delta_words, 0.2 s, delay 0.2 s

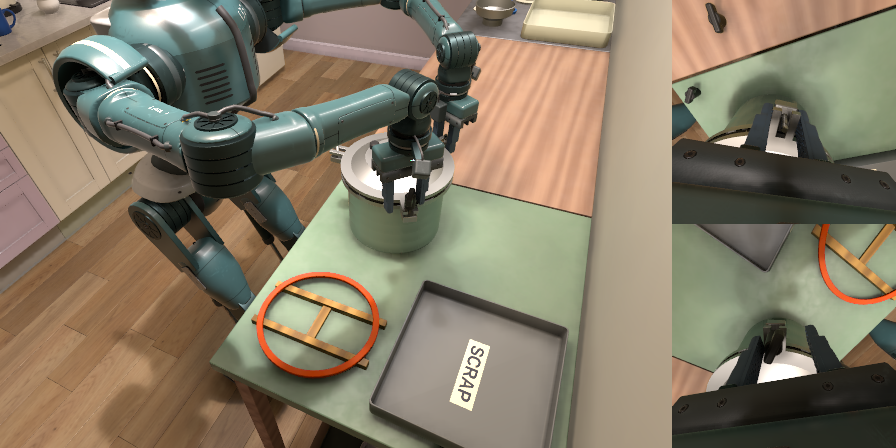R 96 537 602, 0 100 -1, -94 0 -33, 51. L 208 567 818, 0 100 0, 57 0 -82, 29. Base. Camera 1486, -4 70 71, 100 5 0

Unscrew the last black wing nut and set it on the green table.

R left 31 up 1 away 16 tipaway 0 L right 0 close 29 B500500500
